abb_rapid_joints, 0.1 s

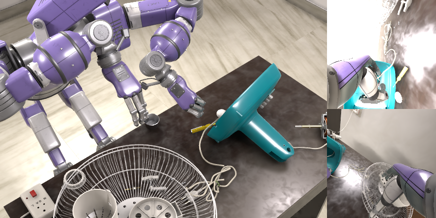R joints 153 16 -80 103 -98 99 -95, 489 43 284, 0 0 -100, 100 0 0, 96, tips 15 -12 123, 21 106 124, 4 106 125, -13 107 122. L joints -37 111 66 141 33 -90 44, 486 303 98, 20 66 -73, -96 28 0, 16, tips 17 -24 106, 17 -66 108, 6 -43 74, -10 -40 65. Torso joints 254. Camera 1203 -369 1143, -55 40 -73, 61 79 -3
T_ROB_R: MoveAbsJ [153.3,16.4,-79.7,103.4,-98.2,99.4,-94.5], vmax, fine, tool0;
T_ROB_R: g_MoveTo 96.0;
T_ROB_R: Set_thumb [14.9,-12.0,123.1];
T_ROB_R: Set_index [21.1,105.6,124.2];
T_ROB_R: Set_middle [3.9,106.3,125.3];
T_ROB_R: Set_ring [-12.6,106.7,121.6];
T_ROB_L: MoveAbsJ [-36.9,111.1,66.5,141.0,33.3,-90.0,44.3], vmax, fine, tool0;
T_ROB_L: g_MoveTo 16.0;
T_ROB_L: Set_thumb [16.6,-23.6,106.4];
T_ROB_L: Set_index [17.5,-66.0,107.6];
T_ROB_L: Set_middle [5.9,-43.2,74.2];
T_ROB_L: Set_ring [-9.8,-40.0,65.2];
Set_torso [254.4];

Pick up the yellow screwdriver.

T_ROB_R: MoveAbsJ [153.0,16.4,-80.0,103.7,-98.5,99.1,-94.3], vmax, fine, tool0;
T_ROB_L: MoveAbsJ [-43.3,114.8,64.2,137.6,25.8,-88.9,47.9], vmax, fine, tool0;
T_ROB_L: g_MoveTo 13.1;
T_ROB_L: Set_thumb [17.3,-26.8,106.3];
T_ROB_L: Set_index [17.4,-66.1,108.0];
T_ROB_L: Set_middle [5.9,-43.4,74.9];
T_ROB_L: Set_ring [-9.9,-40.0,65.4];
Set_torso [257.6];
